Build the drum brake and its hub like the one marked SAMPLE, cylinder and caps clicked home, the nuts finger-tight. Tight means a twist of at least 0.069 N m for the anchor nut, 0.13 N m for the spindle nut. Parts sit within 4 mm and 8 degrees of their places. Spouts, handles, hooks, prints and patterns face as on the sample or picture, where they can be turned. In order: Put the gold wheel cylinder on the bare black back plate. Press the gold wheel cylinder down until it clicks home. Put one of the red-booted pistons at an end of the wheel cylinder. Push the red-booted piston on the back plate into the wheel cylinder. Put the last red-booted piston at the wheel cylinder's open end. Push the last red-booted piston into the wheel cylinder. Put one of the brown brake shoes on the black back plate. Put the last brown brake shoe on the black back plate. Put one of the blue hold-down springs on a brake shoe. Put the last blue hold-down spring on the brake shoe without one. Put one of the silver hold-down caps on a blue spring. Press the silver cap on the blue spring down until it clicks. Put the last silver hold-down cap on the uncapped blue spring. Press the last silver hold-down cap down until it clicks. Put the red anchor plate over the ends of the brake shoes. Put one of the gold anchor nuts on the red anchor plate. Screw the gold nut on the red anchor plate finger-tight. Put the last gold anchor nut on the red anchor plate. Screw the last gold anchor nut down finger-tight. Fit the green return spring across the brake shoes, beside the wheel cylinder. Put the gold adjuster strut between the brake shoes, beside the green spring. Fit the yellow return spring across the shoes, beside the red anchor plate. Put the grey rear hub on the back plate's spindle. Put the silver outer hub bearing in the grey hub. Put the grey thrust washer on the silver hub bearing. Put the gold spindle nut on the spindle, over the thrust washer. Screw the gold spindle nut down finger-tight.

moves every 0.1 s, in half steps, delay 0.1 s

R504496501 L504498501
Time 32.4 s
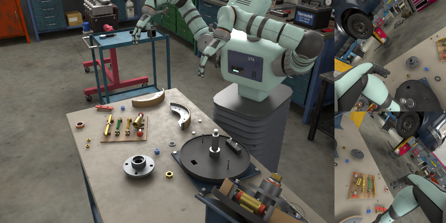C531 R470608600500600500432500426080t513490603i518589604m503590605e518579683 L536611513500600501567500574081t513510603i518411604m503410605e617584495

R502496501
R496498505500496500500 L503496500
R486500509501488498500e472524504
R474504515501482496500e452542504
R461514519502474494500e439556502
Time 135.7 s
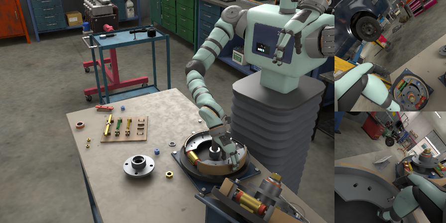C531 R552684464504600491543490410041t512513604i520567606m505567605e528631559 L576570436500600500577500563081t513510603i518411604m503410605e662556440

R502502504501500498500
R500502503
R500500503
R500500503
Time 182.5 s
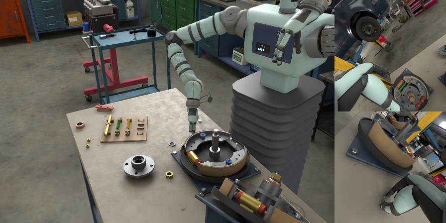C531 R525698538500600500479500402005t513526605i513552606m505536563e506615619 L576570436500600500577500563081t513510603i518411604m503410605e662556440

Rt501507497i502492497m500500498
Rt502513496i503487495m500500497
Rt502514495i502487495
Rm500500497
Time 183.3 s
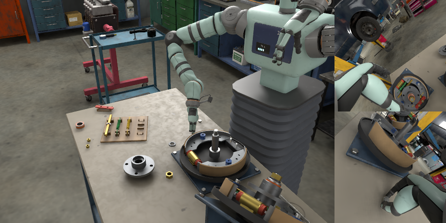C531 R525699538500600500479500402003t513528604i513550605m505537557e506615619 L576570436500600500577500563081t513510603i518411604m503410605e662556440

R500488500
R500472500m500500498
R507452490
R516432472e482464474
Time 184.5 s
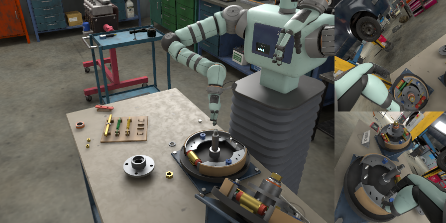C531 R546669511500600500474500403003t513528604i513550605m505538552e502610591 L576570436500600500577500563081t513510603i518411604m503410605e662556440

R529458412
R513464405500504500500
R501470401498506499500
R493476400497506500500
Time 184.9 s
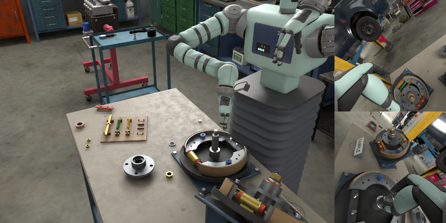C531 R551661491500600500470501405003t513528604i513550605m505538552e507606570 L576570436500600500577500563081t513510603i518411604m503410605e662556440

R491490401497506500500
R499508404497504500500
R503532422497504500500
R505560454
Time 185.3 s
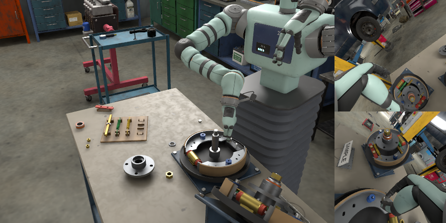C531 R551661469501600500467500406003t513528604i513550605m505538552e516606555 L576570436500600500577500563081t513510603i518411604m503410605e662556440

R503568482
R498552499e515528496
R496530505
R499510504
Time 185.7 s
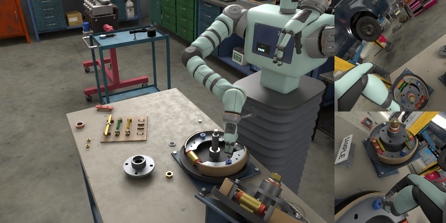C531 R551673464500600500466500406003t513528604i513550605m505538552e523613550 L576570436500600500577500563081t513510603i518411604m503410605e661556440

hold
hold
hold
R498498503
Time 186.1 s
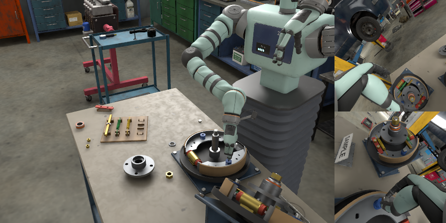C531 R552674464500600499466499406003t513528604i513550605m505538552e523613551 L576570436500600500577500563081t513510603i518411604m503410605e662556440

R496498505
R496500505
R499504504
R500506503
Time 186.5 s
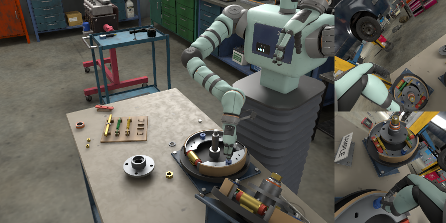C531 R551675464500600499466499406003t513528604i513550605m505538552e523614551 L576570436500600500577500563081t513510603i518411604m503410605e661556440

R500506503
R500506503
R500504503
R500504503
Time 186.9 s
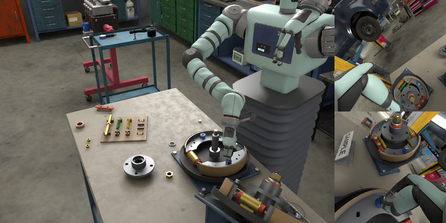C531 R551677464500600499466499406003t513528604i513550605m505538552e524615551 L576570436500600500577500563081t513510603i518411604m503410605e662556440

R500504503
R500502503
hold
hold
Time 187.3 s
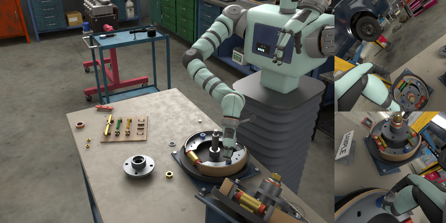C531 R551678465500600499466499406003t513528604i513550605m505538552e524615551 L576570436500600500577500563081t513510603i518411604m503410605e661556440

Rt501507498i501493498
R500500503t500501500i500500501
Rt500499500i500501500
Rt500499500i500501500
Rt500498500i500502499
Rt500498500i500502500
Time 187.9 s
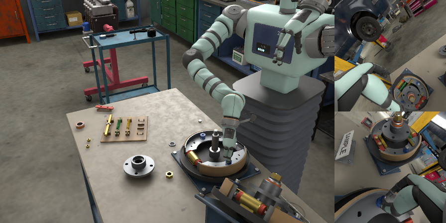C531 R551678464500600499466499406006t513526604i513552605m505538552e524616551 L576570436500600500577500563081t513510603i518411604m503410605e661556440

Rt500498500i500503500
hold
R501488506i500501500
R501472508i500501500m500499504
